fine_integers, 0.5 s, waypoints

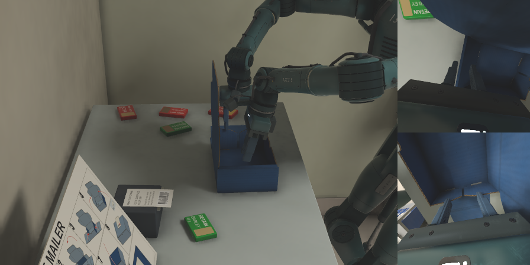R 499 -82 82, 0 -1 -100, 100 2 0, 59. L 498 154 117, 25 0 -97, 0 -100 0, 28. Base. Camera 650 1466 850, -2 -89 -45, -100 3 -1
49876,-8229,8225,21950,22291,-117,5865,49813,15351,11731,31153,-1,3953,2799,0,0,0

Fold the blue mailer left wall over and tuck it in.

49744,-8393,7036,21941,22317,-281,5751,50215,14295,8369,28975,561,8394,5519,0,-6,-3
